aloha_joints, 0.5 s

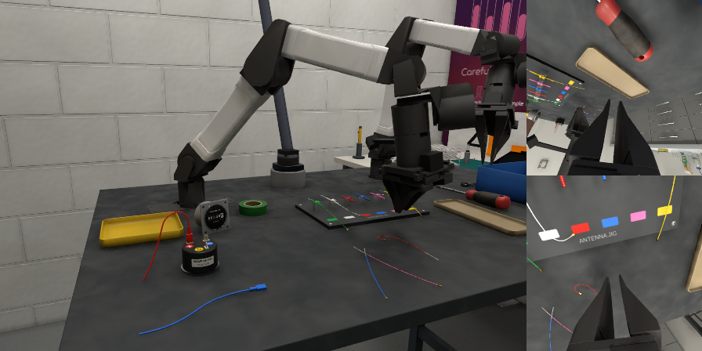R joints 36 43 63 65 84 42, 400 9 47, 7 18 -98, 9 98 18, 15. L joints -3 6 100 61 61 -67, 398 269 115, 21 -47 -86, 92 38 1, 13. Camera 859 -524 252, -87 45 -22, 46 89 0
[-0.047, 0.111, 1.744, 1.073, 1.068, -1.174, 0.17, 0.636, 0.745, 1.105, 1.132, 1.468, 0.736, 0.20]

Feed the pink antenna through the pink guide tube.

[-0.047, 0.111, 1.744, 1.073, 1.068, -1.174, 0.17, 0.453, 0.871, 0.874, 1.266, 1.536, 0.422, 0.20]
